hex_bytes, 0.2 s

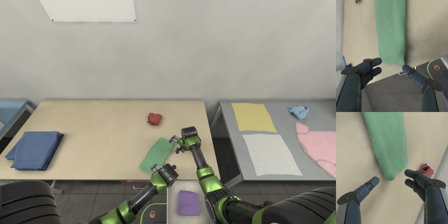R 48 887 414, -50 80 34, -60 -60 53, 55, tips 0 -37 146, 12 35 147, -12 36 147. L -68 886 234, -48 74 47, 53 67 -52, 44, tips 0 31 146, 12 -30 147, -12 -30 147. Base. Head 0 52. Camera 1745, 0 78 62, 100 0 0

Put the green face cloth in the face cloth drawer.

8368107DC8567BC8FA8F18008008008008008008008008007C47AC80C82990391CA6B800800800800800800800800800800800800800800
